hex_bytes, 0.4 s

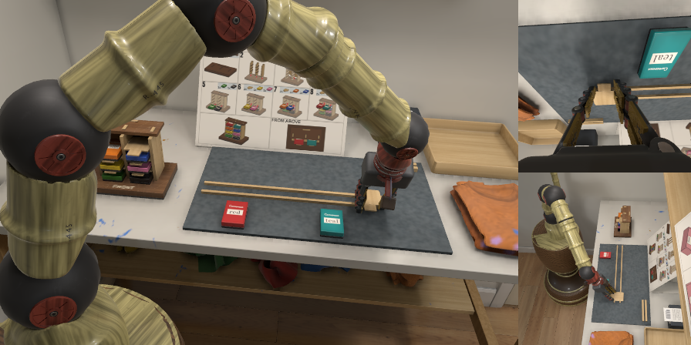R 274 623 769, 5 90 44, -99 0 11, 39. Base. Camera 662, 1 58 82, 100 -3 0

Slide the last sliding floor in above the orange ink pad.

7FD7F98007FA7EF802DF6800800800
